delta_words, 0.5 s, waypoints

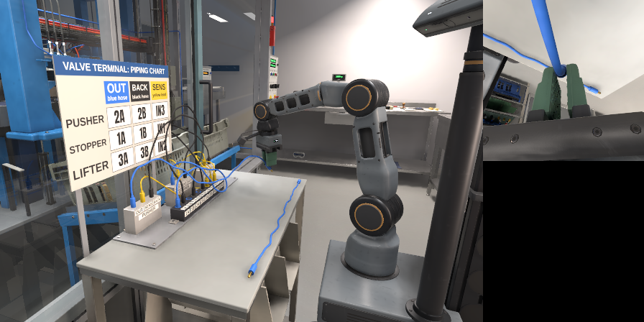R 107 282 1062, 10 99 5, -45 0 89, 11. Base. Camera 408, 0 26 97, 100 -1 0

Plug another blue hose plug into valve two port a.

R left 4 up 44 near 11 tipnear 11 cw 6 tipleft 25 close 11 B500500500
